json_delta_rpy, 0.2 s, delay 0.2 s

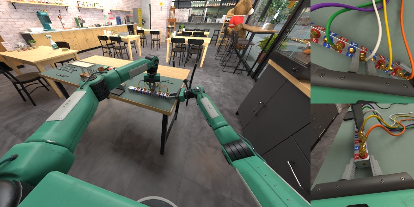R 767 91 20, 9 92 -38, 100 -10 -1, 35. L 784 221 50, 0 0 -100, 20 -98 0, 15. Camera 139 23 472, 74 20 -64, 26 -97 0

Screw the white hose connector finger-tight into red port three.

{"right": {"grip": 0.22}, "left": {"position": {"x": 0.0, "y": 0.4, "z": 0.0}, "rotation": {"roll": 0.0, "pitch": 0.3, "yaw": -24.2}, "grip": 0.07}}
